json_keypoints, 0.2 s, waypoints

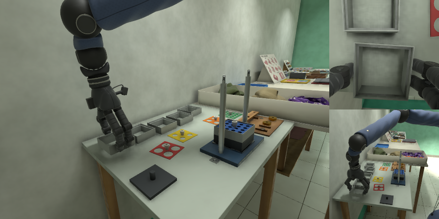R 991 -105 47, -5 -9 -99, -89 45 0, 85, tips 0 -57 177, 15 51 178, -15 51 178. Camera 657 305 286, 34 -90 -29, -94 -33 -6
{"arm": {"points": [997.1, -93.5, 166.2, 1037.7, -128.6, 46.6, 943.8, -81.0, 47.1], "thumb": [0.0, -56.9, 176.5], "index": [15.2, 51.0, 178.2], "middle": [-15.2, 50.9, 178.3]}}

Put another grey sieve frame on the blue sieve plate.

{"arm": {"points": [981.3, -75.2, 185.8, 1015.1, -107.1, 66.2, 934.2, -66.0, 66.8], "thumb": [0.0, -47.7, 176.3], "index": [15.2, 42.4, 177.9], "middle": [-15.2, 43.3, 178.0]}}
